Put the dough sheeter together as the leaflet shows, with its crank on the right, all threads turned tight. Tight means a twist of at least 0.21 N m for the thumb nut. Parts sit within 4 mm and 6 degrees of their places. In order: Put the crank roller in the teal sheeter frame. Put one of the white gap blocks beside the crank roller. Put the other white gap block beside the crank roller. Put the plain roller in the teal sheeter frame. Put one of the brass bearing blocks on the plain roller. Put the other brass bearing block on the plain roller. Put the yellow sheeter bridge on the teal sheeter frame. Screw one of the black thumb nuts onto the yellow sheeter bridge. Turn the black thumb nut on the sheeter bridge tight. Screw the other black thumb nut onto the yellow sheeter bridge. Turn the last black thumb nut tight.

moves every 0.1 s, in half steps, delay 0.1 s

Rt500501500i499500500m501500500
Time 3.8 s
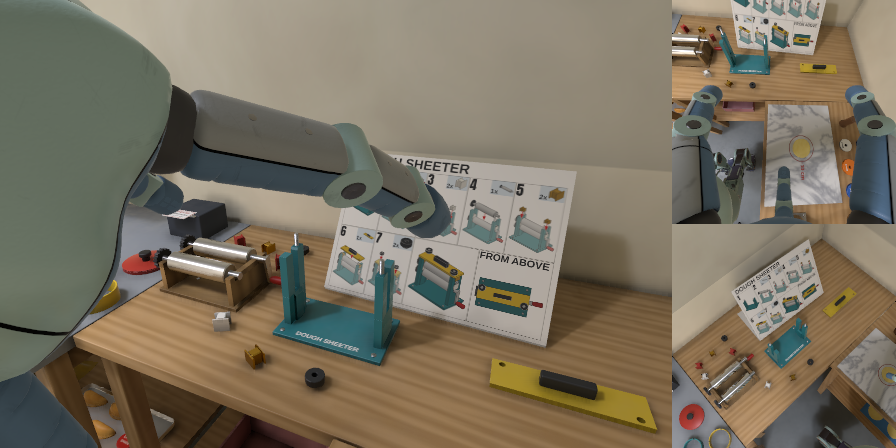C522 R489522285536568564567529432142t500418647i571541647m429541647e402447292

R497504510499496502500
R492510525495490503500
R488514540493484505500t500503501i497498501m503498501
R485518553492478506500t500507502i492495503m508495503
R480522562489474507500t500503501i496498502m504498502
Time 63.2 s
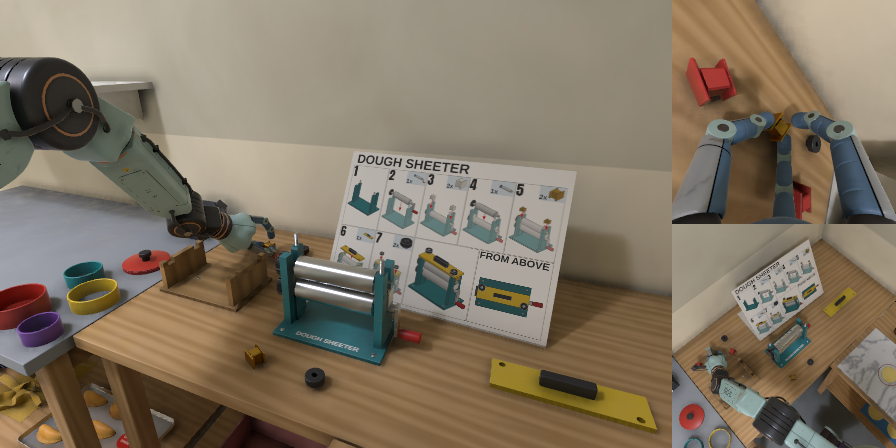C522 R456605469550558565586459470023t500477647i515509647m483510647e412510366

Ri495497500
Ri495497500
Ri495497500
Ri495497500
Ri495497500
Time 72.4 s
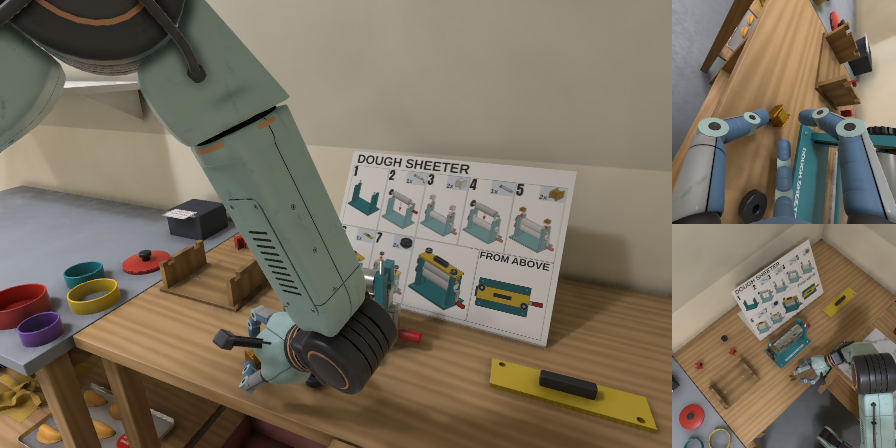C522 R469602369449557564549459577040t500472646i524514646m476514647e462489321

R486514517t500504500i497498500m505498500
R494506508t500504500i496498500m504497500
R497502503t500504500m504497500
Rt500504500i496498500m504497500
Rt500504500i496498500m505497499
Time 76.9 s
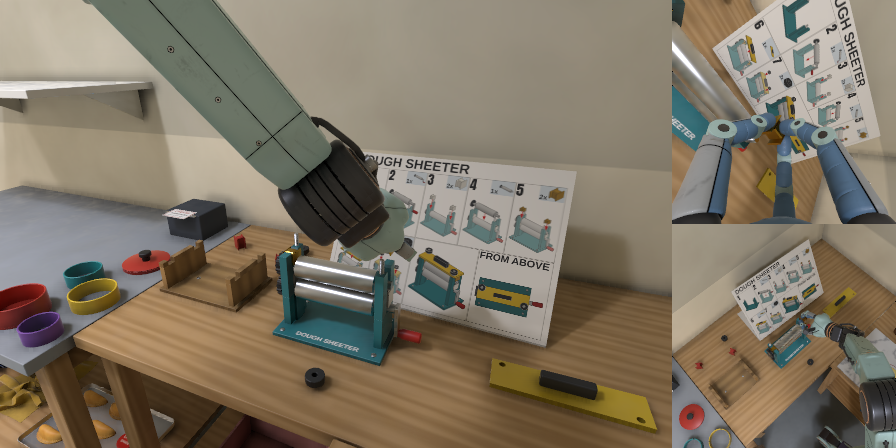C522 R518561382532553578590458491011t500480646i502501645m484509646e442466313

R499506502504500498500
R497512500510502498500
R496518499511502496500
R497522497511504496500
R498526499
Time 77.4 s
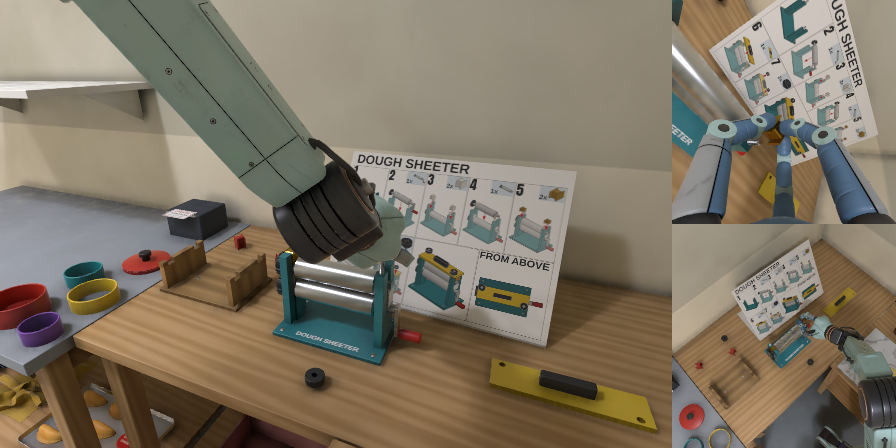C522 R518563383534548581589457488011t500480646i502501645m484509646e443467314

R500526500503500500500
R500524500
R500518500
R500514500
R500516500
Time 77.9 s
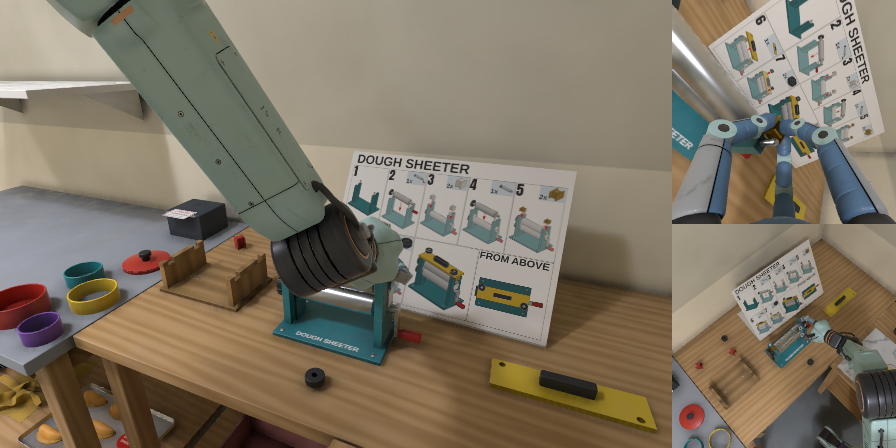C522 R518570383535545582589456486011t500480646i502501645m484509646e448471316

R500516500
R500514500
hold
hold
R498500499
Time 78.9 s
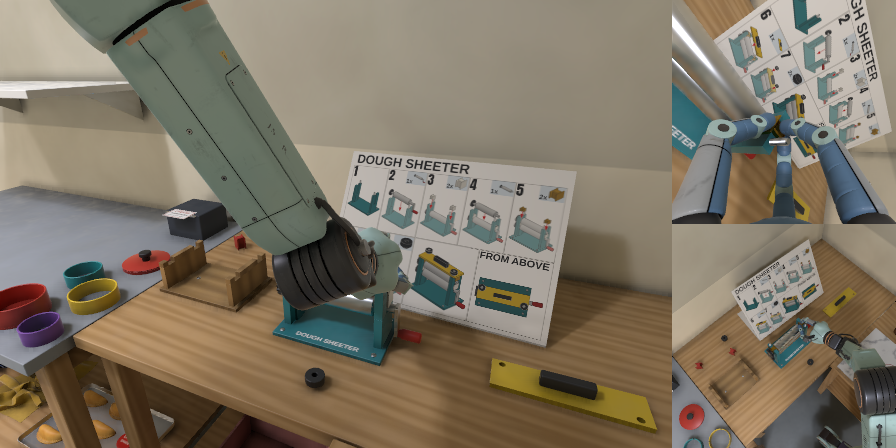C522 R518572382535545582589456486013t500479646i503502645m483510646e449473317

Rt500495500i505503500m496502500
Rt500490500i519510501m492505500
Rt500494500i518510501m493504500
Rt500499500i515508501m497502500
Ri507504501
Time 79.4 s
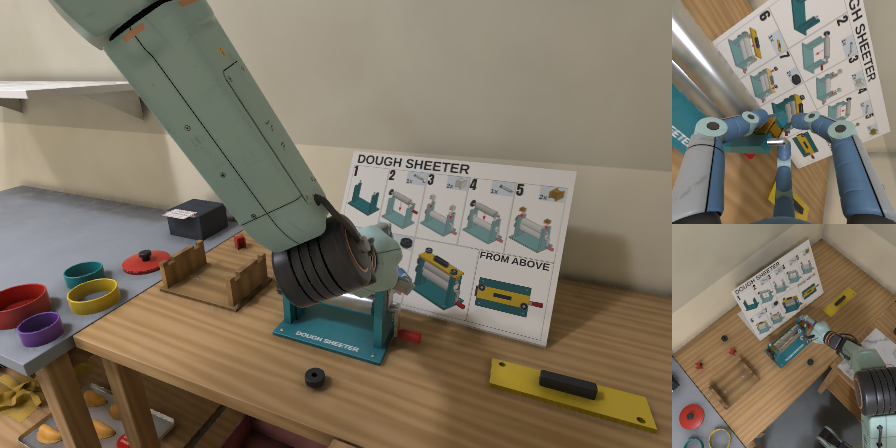C522 R518572382535545582589456486038t500471646i520511646m475514646e449473316

Ri503502501
hold
R497496495
R491490482
R489476473
R487458466
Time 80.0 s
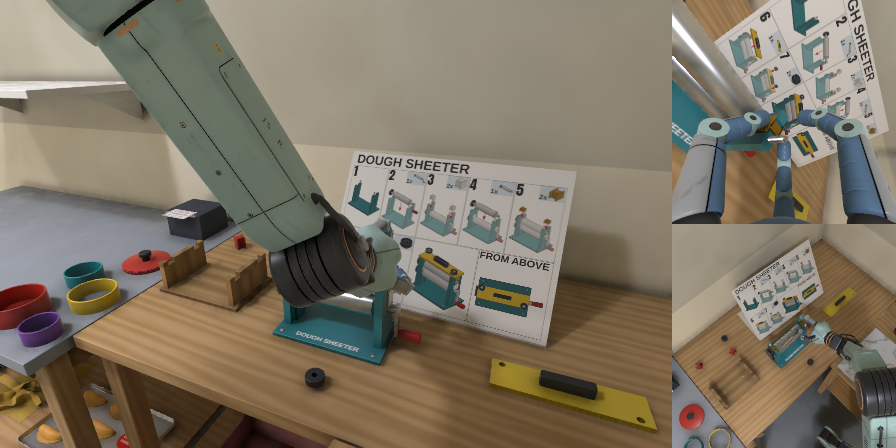C522 R517571380535545582589456486038t500473646i523513646m476514646e447470314

R489444473
R495436488
R500442497
R502456501
R502472501
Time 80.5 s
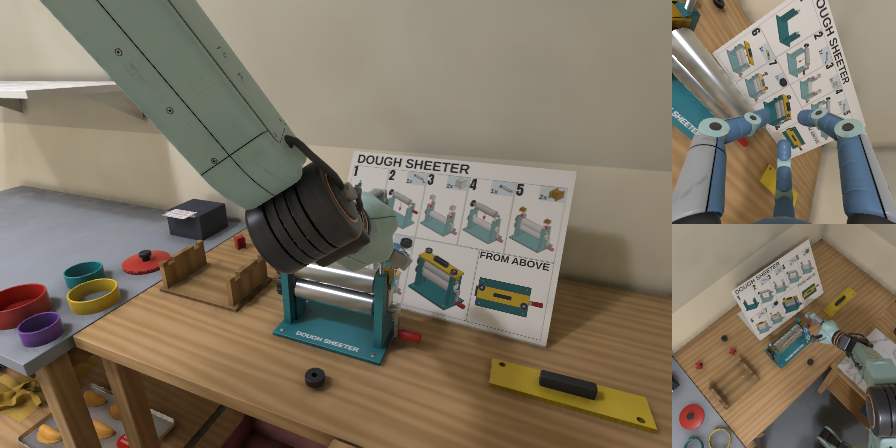C522 R515557376535545582589456486038t500473646i523513646m476514646e439462309

hold
hold
hold
B504499498
B515498492
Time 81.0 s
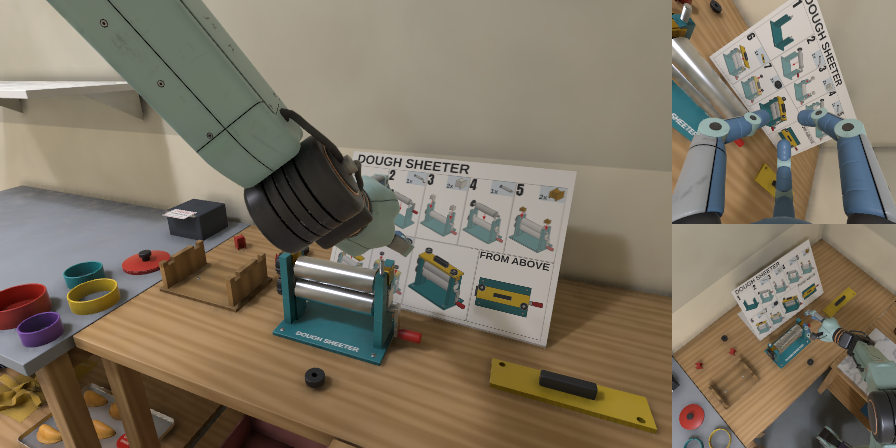C522 R515553376535545582589456485038t500473646i523513646m476514646e437461309

B530496485
B543493478
B553491473
B555491471
R500500500 B553491472
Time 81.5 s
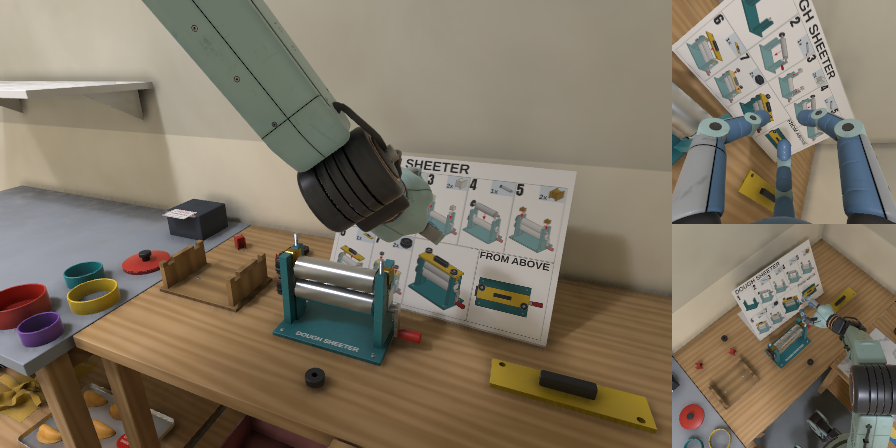C522 R533554387542545579587457478038t500473646i523513646m476514646e449461327

B547492476
B535494482
B521497489
hold
hold
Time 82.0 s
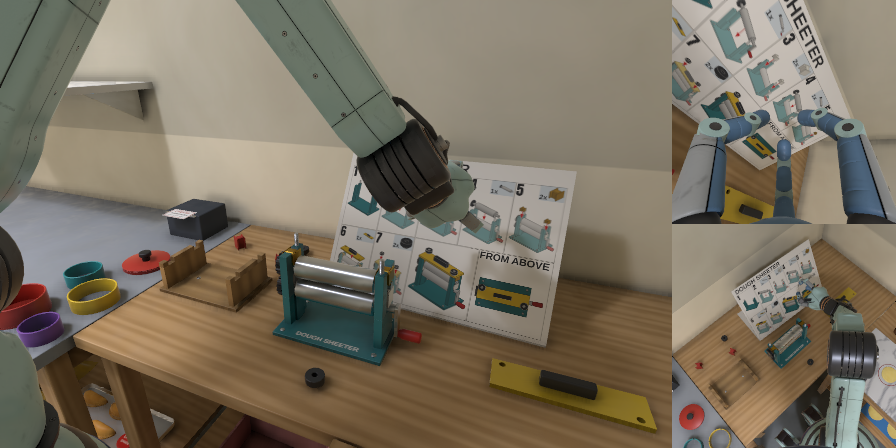C522 R545554395547545576586457473038t500473646i523513646m476514646e458461339

hold
hold
hold
hold
hold
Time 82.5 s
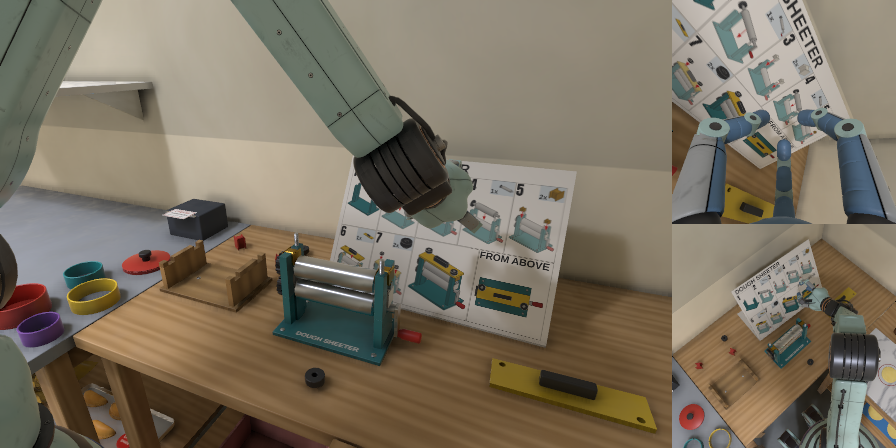C522 R545553394547545576586456473038t500473646i523513646m476514646e458461338

hold
hold
R504504498493502496500
R506508494489502491500
R508510491484504488500
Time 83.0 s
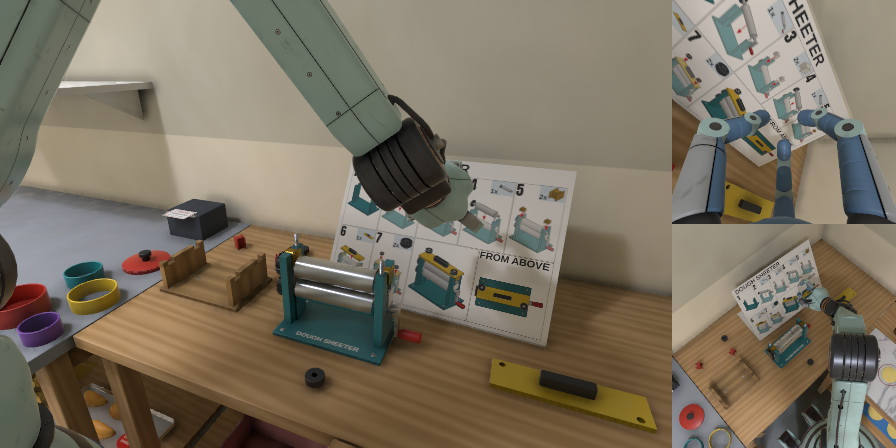C522 R545554393548547574585454474038t500473646i523513646m476514646e458461338

R512512488481504486500i501501500
R513514487475504483500
R516516486471504482500
R516518486468504483500
R517520484467504485500t500499500
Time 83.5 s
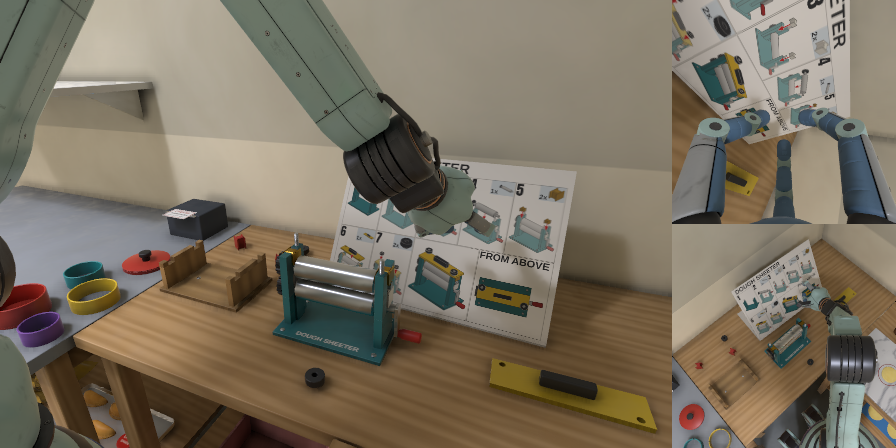C522 R550559389559555560575435486039t500473646i524514647m476514646e456460340

R517520484466502486500
R518518485465500488500
R519518484463500492500
R519520484464500494500i501500500m499500500
R520520482465498495500
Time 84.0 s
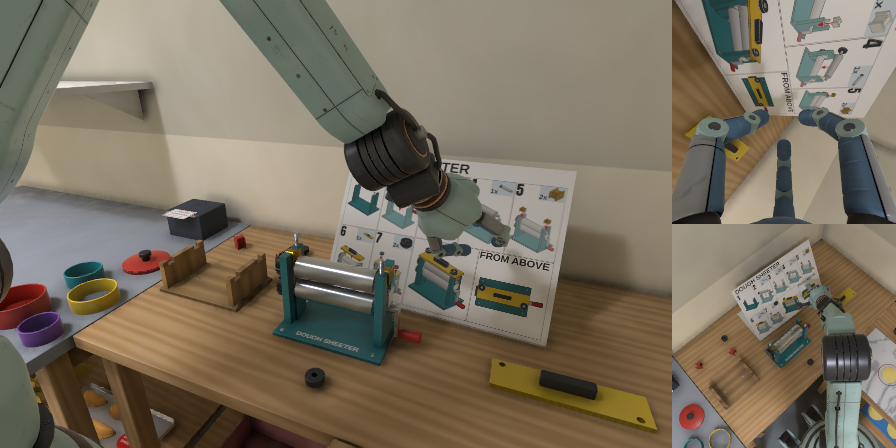C522 R555564384564565539568427509040t500472646i524514647m476514646e456461343

R519522481463496499500
R520522482462496500500
R522522483464496502500t500499500
R523522481464494502500
R523522481465494504500
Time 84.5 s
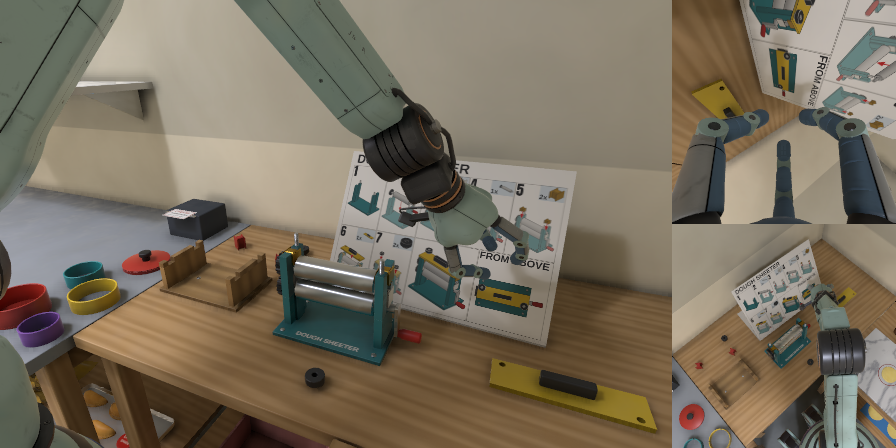C522 R560571378563576518567436536041t500471646i525514647m475514646e460465346

R523520481465494507500
R523522481466494510500i501501500m499501500
R524524480467492513500
R525524478467492515500
R525524478470490519500
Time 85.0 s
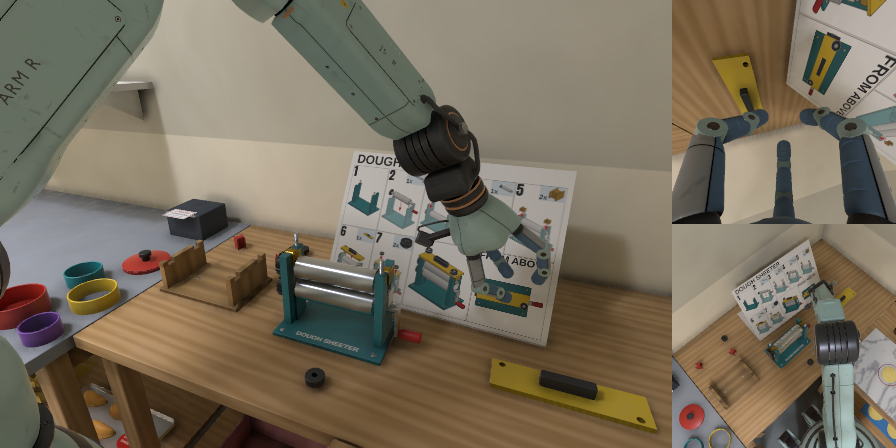C522 R566577372553584497570458558042t500471646i525515647m474515646e468472350

R527526479472488523500t500499500
R528526477478488524500
R526528476482486526500
R526528476487482529500
R529528475491482530500t500499500i501500500m499501500
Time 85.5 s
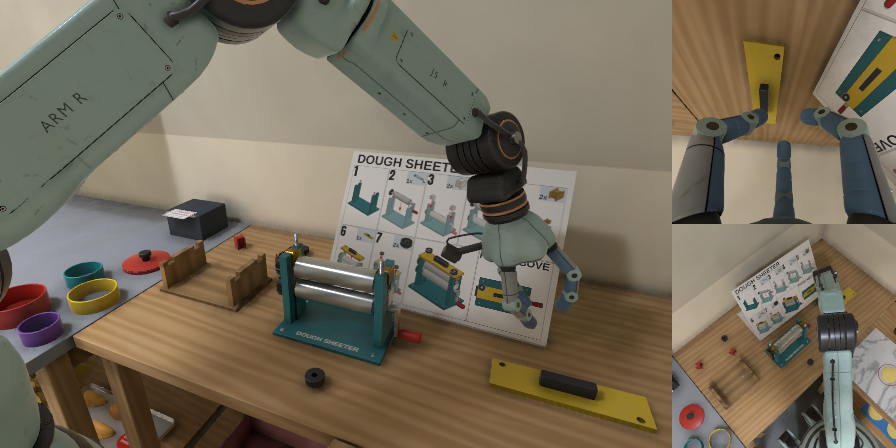C522 R572584366535592486568485572043t500470646i526515647m474515646e477482351

R527526474496480530500
R526526476500478531500
R525524478505478526500
R523524477509476524500
R520520479512478519500
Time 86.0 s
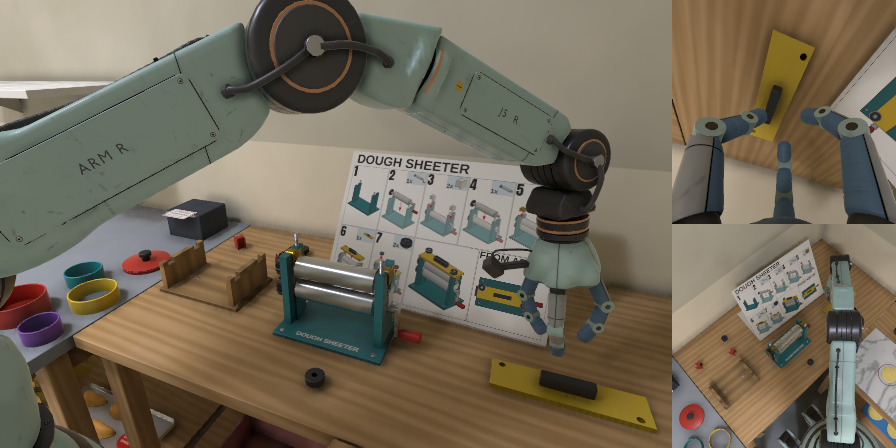C522 R579591360511599490554502584045t500469646i526515647m473516647e491499346

R515518483511480516500
R512514488510484511500
R509510489508488507500
R506504494
R501502498502498501500
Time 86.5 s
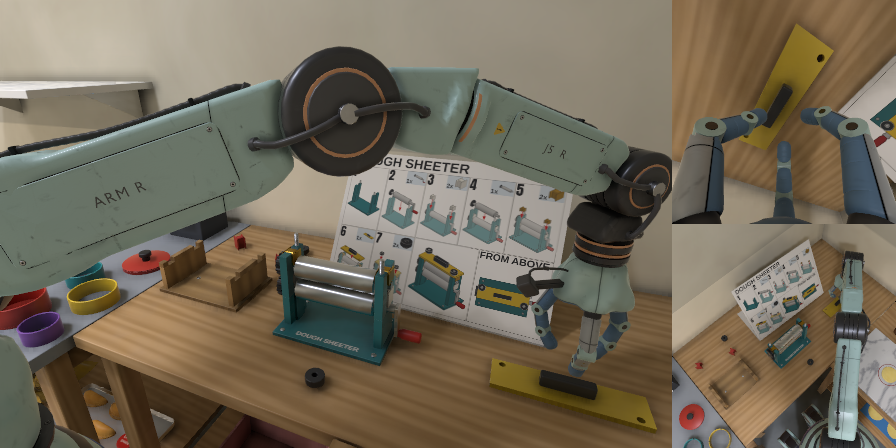C522 R582595356500600500540500591045t500469646i526515647m473516647e499511340

R500500500
hold
R500502500
R500512500
R498522499
R497532501
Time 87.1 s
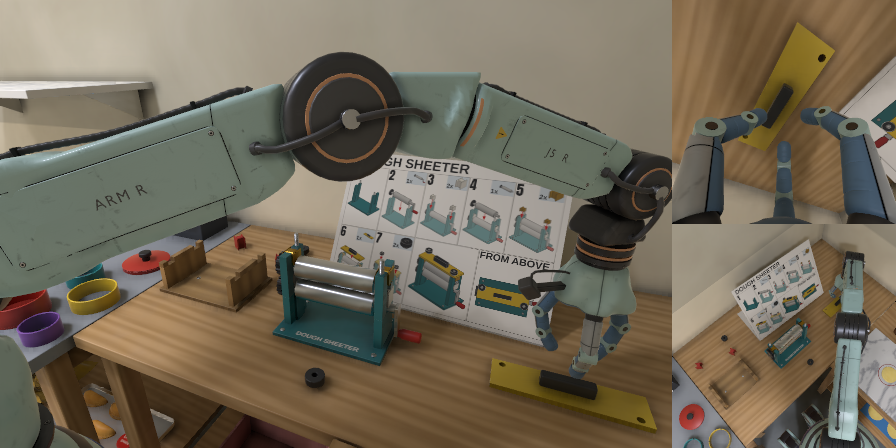C522 R582596356500600500540500592045t500469646i526515647m473516647e499512340

R497538501t500504500i495498500m504497500
R497534501
R500526500i495498500
R500514500t500504500i496497500m504498500
Rt500499500i496497500m504498500
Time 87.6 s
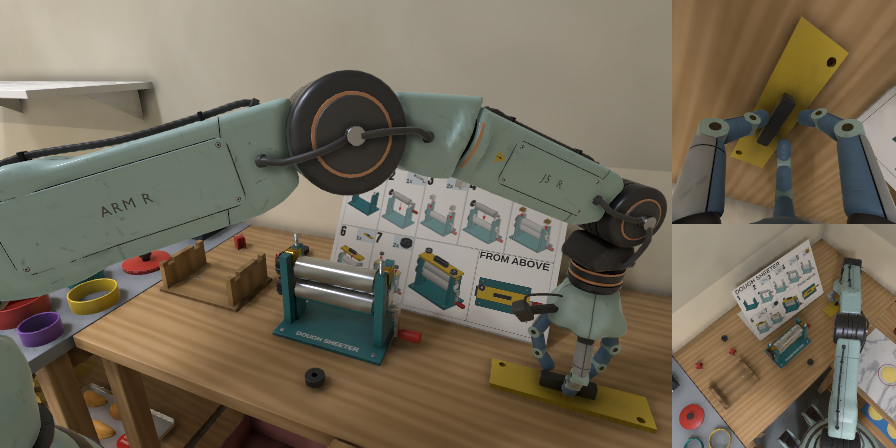C522 R581605356500600500540500592037t500473646i522513647m477513647e500516340

Ri496497500m504498500
Ri495497500m504498500
Ri495497500m504498500
Ri495497500m504498500
Ri495497500m504497500
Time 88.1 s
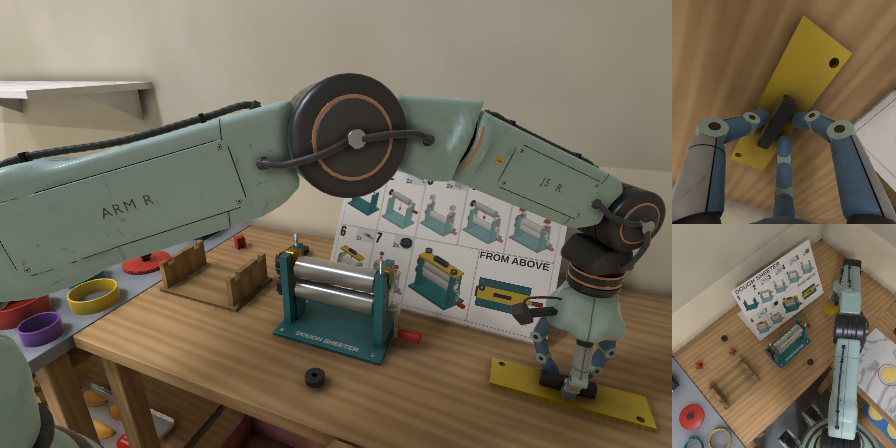C522 R581605356500600500540500592029t500472646i516509647m482510647e500516340

Ri495497500m504497500
Ri495497500m504497500
Ri495497500m505498500
Ri495497500m505498500
Ri495497500m505498500
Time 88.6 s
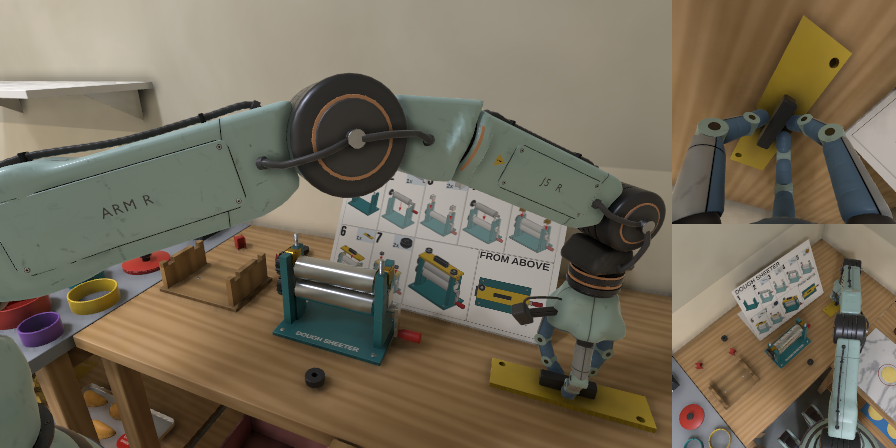C522 R581605356500600500540500592018t500472646i508505647m489506647e500516340

Ri496498499m505497499
Rm505497500
Rm503498500
Rt500504499i492495495m506497496
Rt500510497i485492491m513493491
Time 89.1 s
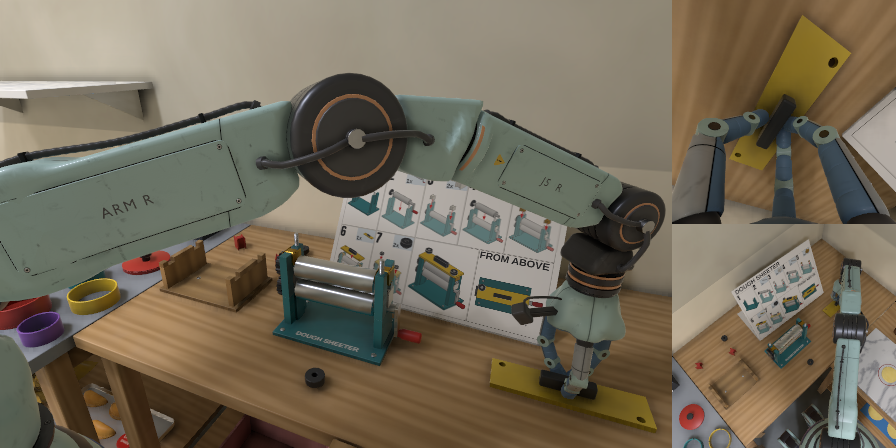C522 R581605356500600500540500592011t500473646i506502647m493503647e500516340

Rt500501500i498500499m503499499
Rt500504499i491496495m509496496
Rt500510496i484492489m516492490
Rt500515494i479488484m522489484
hold
Rt500515494i479489484
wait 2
R500482500
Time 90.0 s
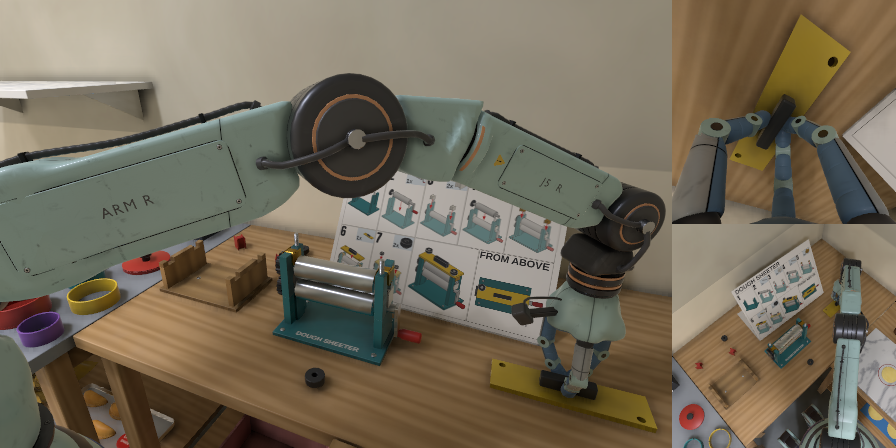C522 R581605356500600500540500592008t500475646i505501646m495502646e500516340

R496464502
R484442507i479489485
R471428513499500502500
R460416520
R453410523
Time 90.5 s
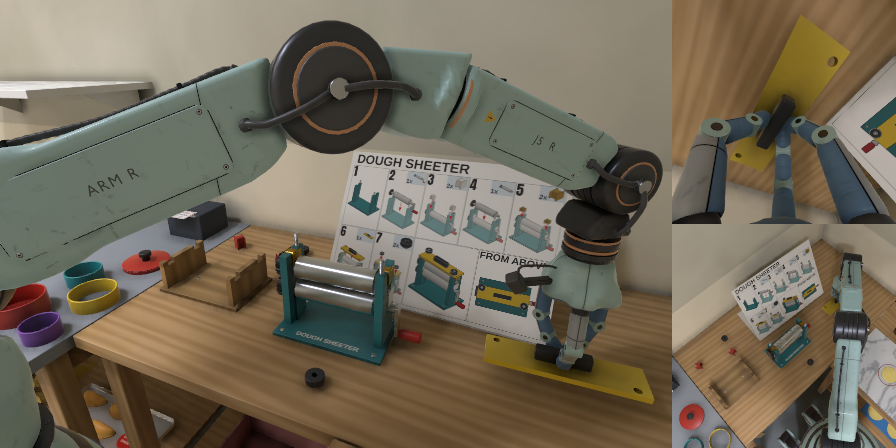C522 R576590359500600500540500592008t500475646i505501646m495502646e494502342

R452410522
R450410521
R445416525
R437422530
R429432532
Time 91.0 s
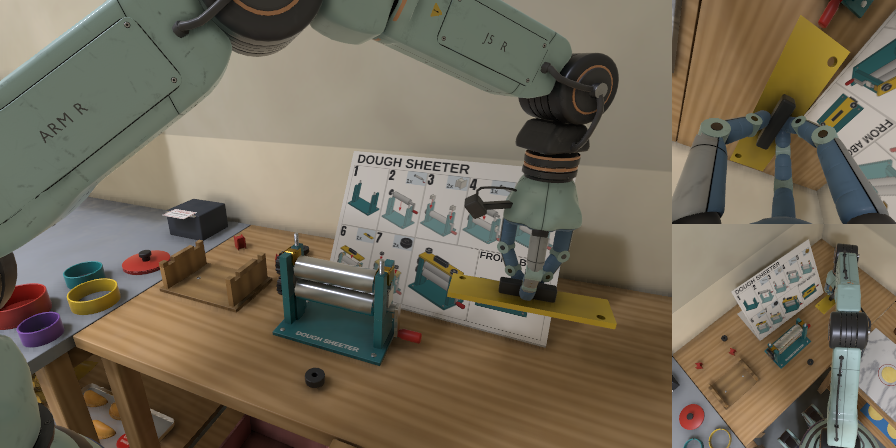C522 R561567366500600500540500592008t500475646i505501646m495502646e480481344

R423440535499500502500
R415452540
R411466542
R409478543
R408488544499500502500
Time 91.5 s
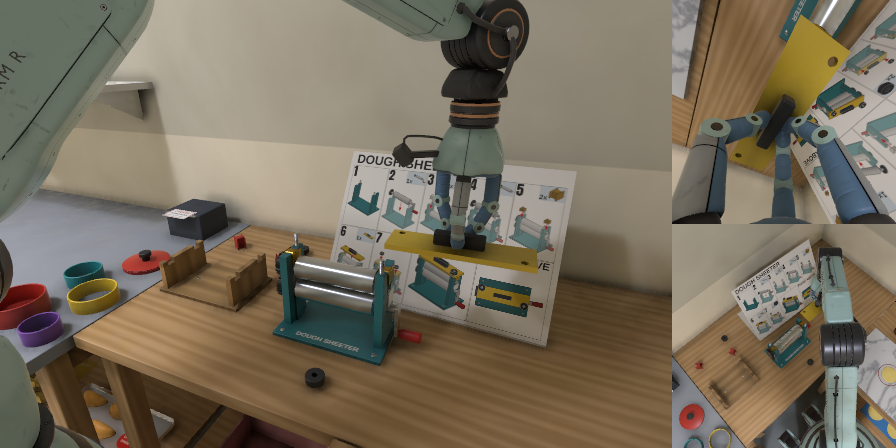C522 R538556377500600500540500592008t500475646i505501646m495502646e461466346

R408496544
R406500543
R406504543
R409508543
R419514537499500502500
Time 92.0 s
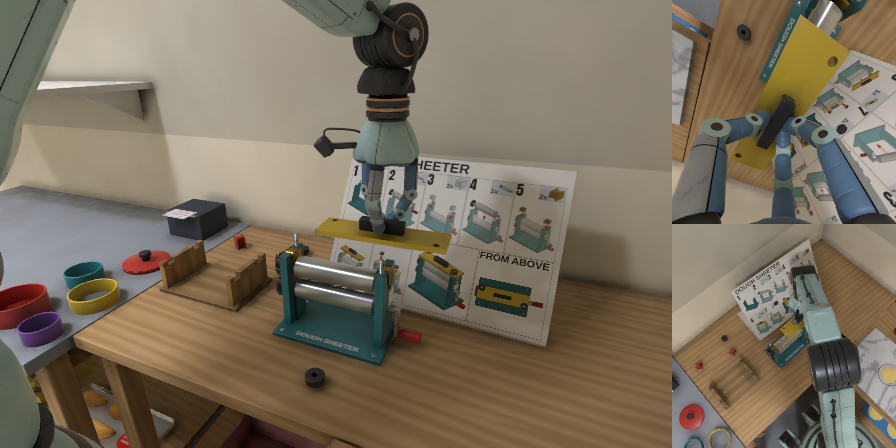C522 R512557389500600499540501592008t500475646i505501646m495502646e446458347

R432520531
R450520524
R467516515
R484510507
hold
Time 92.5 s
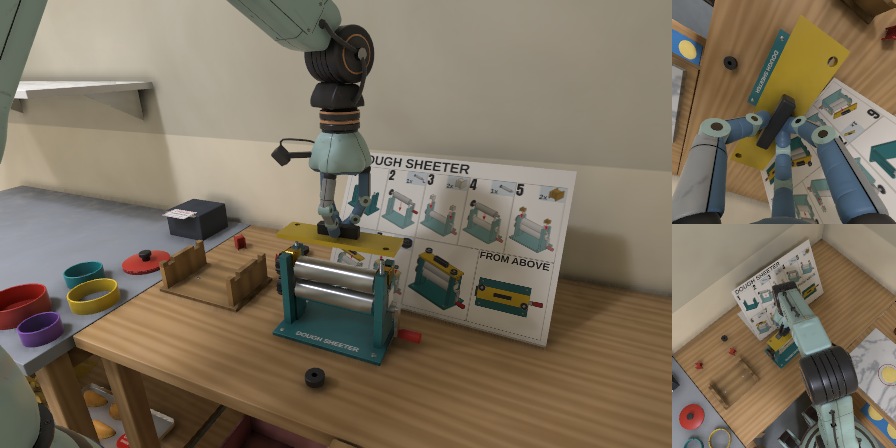C522 R500561395500600498540502591008t500475646i505501646m495502646e442457348

hold
hold
R499500502
R496502502499502502500
R495506501
R497510501
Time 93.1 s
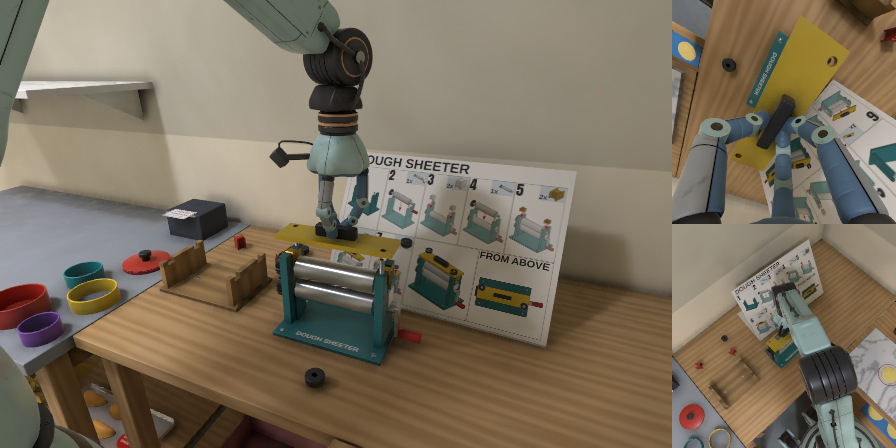C522 R500562395499600498541502591008t500475646i505501646m495502646e442457348

R498510499
R500510500
R500510500
R500510500
R500510500
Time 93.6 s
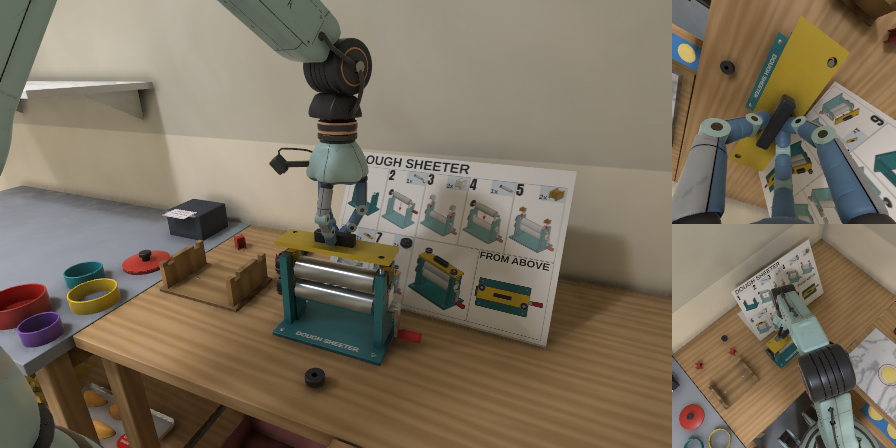C522 R499565395499600498541502591008t500475646i505501646m494502646e443458349

R500510500
R500510500
R498510499
R498510499
R500508500
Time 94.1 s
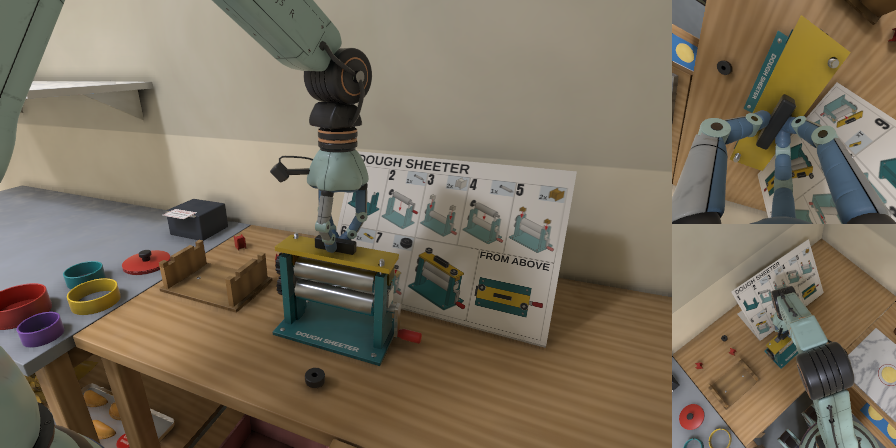C522 R499568395499600498541502591008t500475646i505501646m494502646e444459350

R499508502
R499508502
R500498500
hold
hold
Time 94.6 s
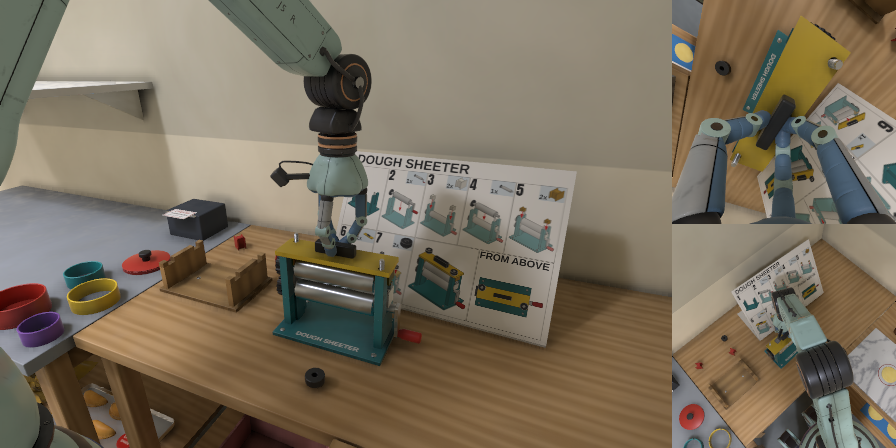C522 R499570395499600498541502591008t500475646i505501646m494502646e444459351

hold
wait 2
R498498499t500513495i481490486m519491487
R498498496t500506498i491495495m509496495
Rt500499500i501500500m499500500
Rt500497500i502501500m498501500
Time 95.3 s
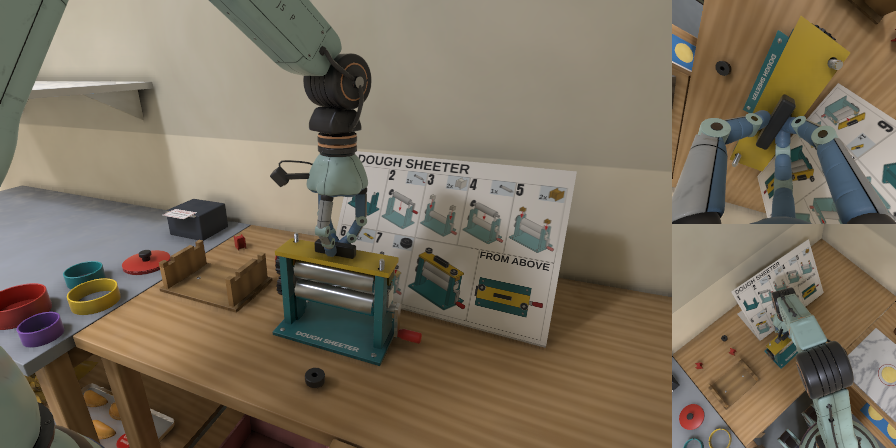C522 R499569395499600498541502591009t500474646i505502647m494502647e444459350

Rt500496500i504502500m496502500
Rt500488500i517510499m484509499
Rt500491500i523513498m480512499
Rt500496500i518511499m485510500
R500496500t500504500i508505500
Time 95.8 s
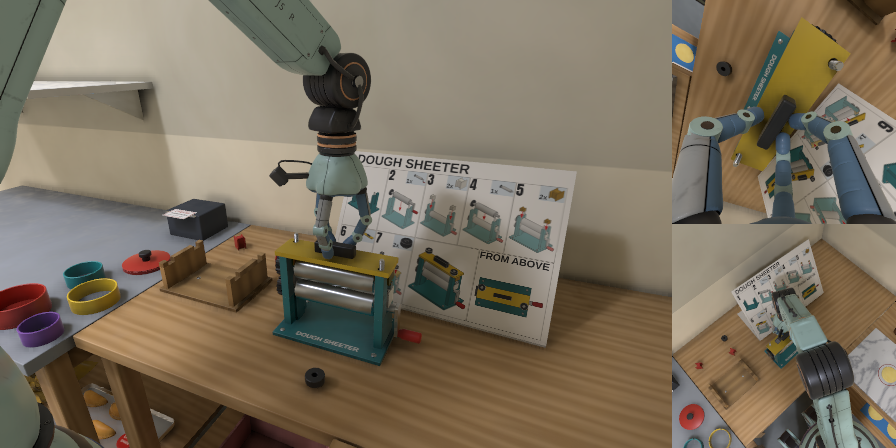C522 R499569395499600498541502591036t500464646i518510646m482509646e444459350

R499482502t500508501i501501501m499501501
R497468505
R486464519498490499500
R474468536498480499500t500501500i499500500m501499500
R464482563500472500500t500501500i499500500m501500500
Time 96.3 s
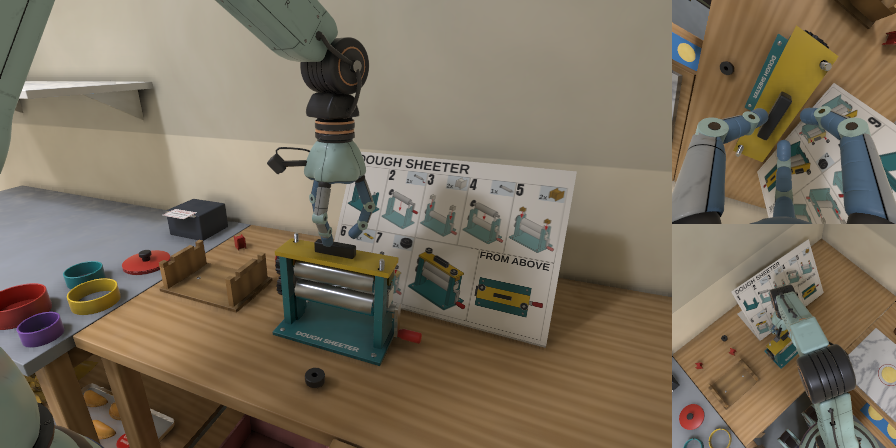C522 R497563397499600498536503593042t500471647i526515647m475514647e441457349

R462498578502470501500
R468514576502468501500
R477524565502466501500
R482528557502464501500
R484530553502464501500i499499500
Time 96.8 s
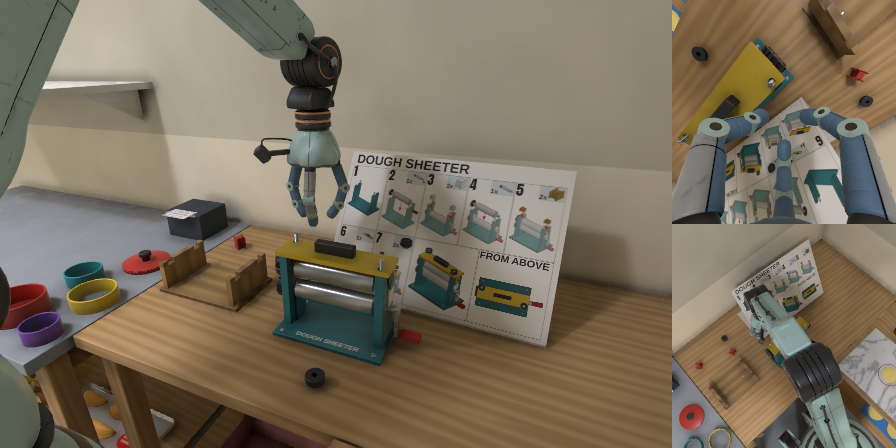C522 R489565416499600498507502600041t500472647i525515646m476514647e442462359

R486534554500464500500
R484538558500464500500
R482542564502464501500
R484544565503464499500t500501500
R485546568503464499500
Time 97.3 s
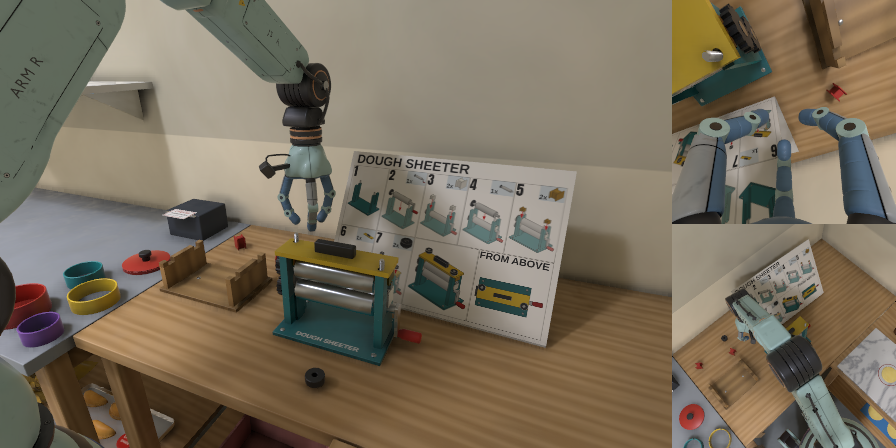C522 R485575432500600498473502596040t500472647i524514646m476514647e444472371

R484546570502464501500
R483546567502466501500
R483546567503464499500i499500500m501499500
R482548569503464499500
R483546567502466501500
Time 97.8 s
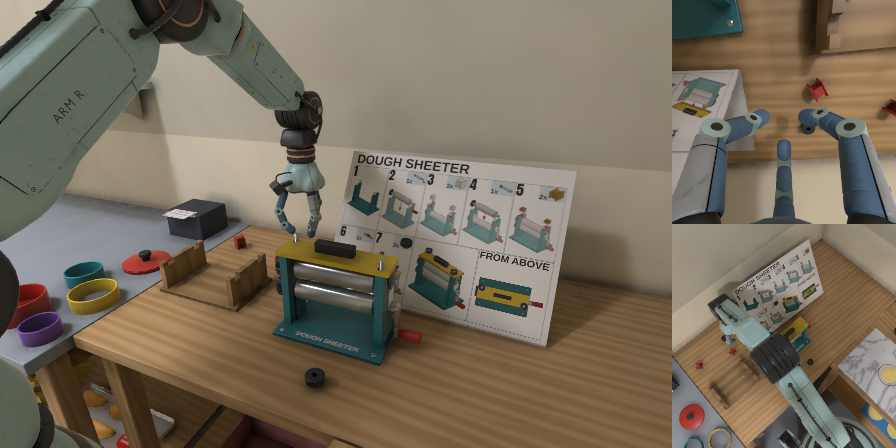C522 R481587451500600498442501582039t500473647i524514646m476514647e446487385

R484542561502468501500
R487536553503472499500
R490528540501478498500
R492518528501486498500
R498510515502492501500
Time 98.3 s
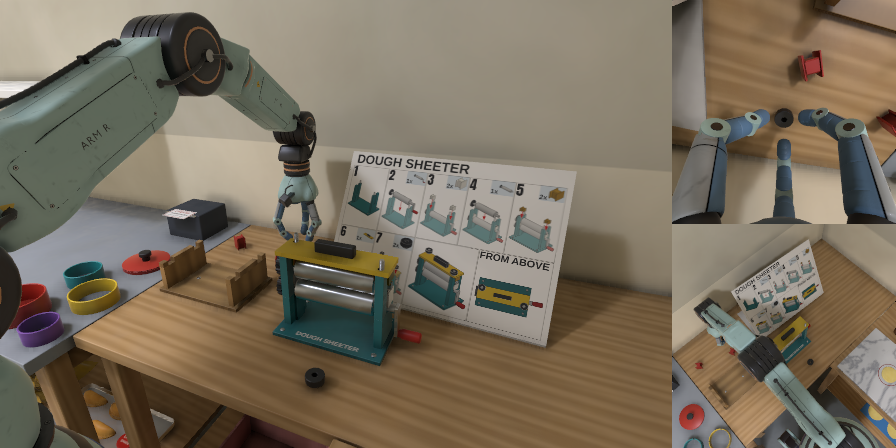C522 R477597465500600499423501564038t500473647i523514646m477513647e445500393

R501502503502498501500
hold
hold
R502512501
R503524502
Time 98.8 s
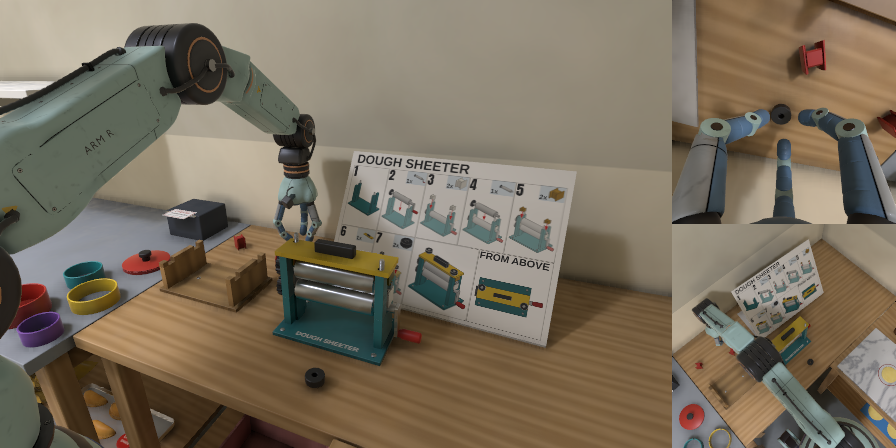C522 R477598466500600500422500563038t500473647i523514646m477513647e446501394

R506534501
R506538501t500506500i496498500m505497500
R504534500
R500524500t500506500i496498500m505497500
R500512500t500506500i496498500m505497500
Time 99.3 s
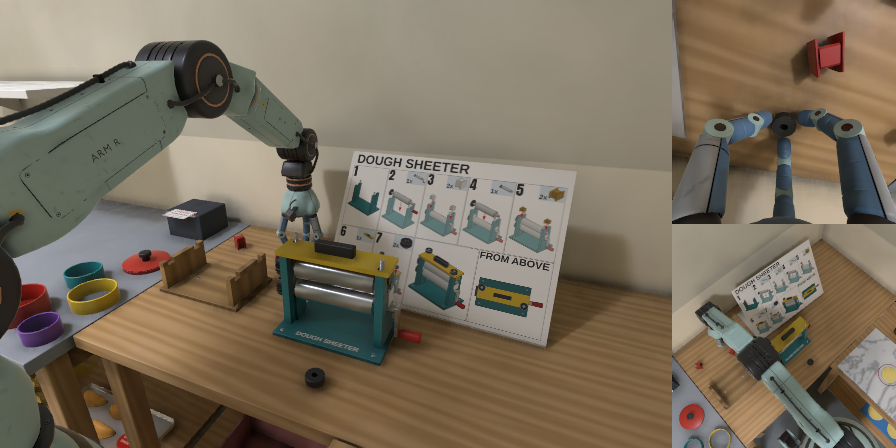C522 R478607466500600499422500563030t500478647i521512646m480511647e447506396

R500504500t500506500i496497500m505497500
Rt500503498i497498498m504498498
Rt500505496i493495496m508495495
Rt500509495i489493494m512493493
Rt500509496i489494495m511494494
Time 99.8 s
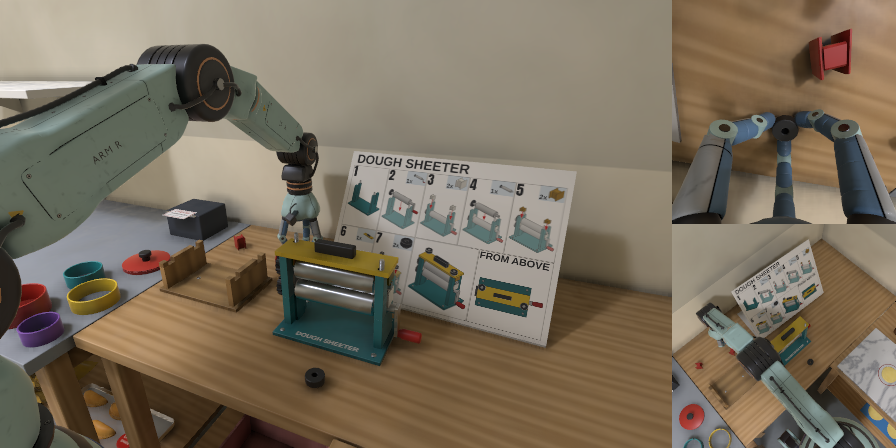C522 R478608466500600500422500563026t500480646i519511646m483510646e447507396

Rm510494495
hold
R500496500
R501482498
R501468494500498500500
R501460479500490500500
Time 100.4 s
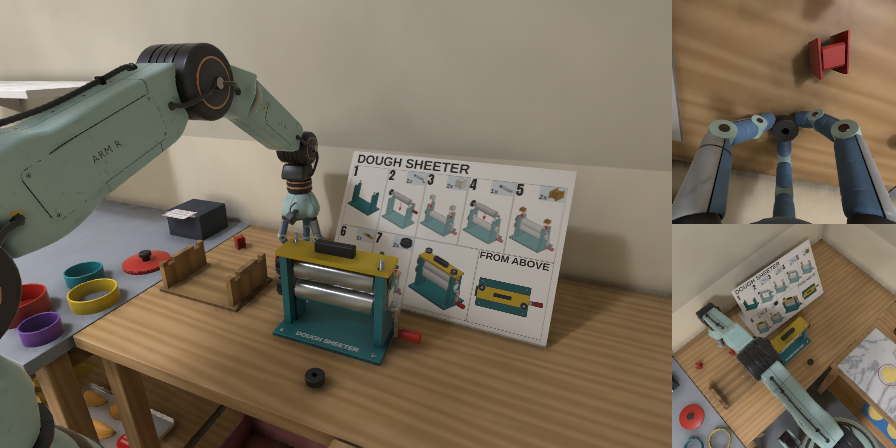C522 R478605466500600500422500563025t500480646i519511646m483510646e447504395

R501456463500480500500
R502450447499472502500
R502446436499468502500
R500444430500464500500
R501444428497464501500
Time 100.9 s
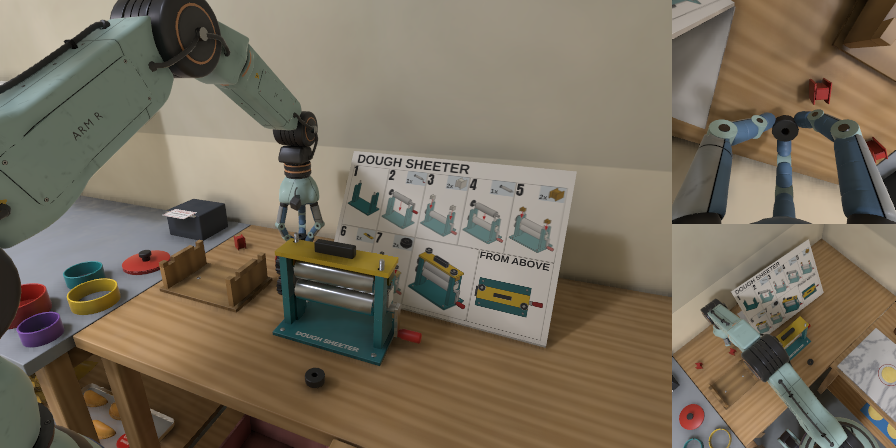C522 R478594455500600500411500546025t500480646i519511646m483510646e446489387

R502446431497464501500
R503448434499464502500
R502450438499464502500
R502452438497464501500
R504452435497466501500
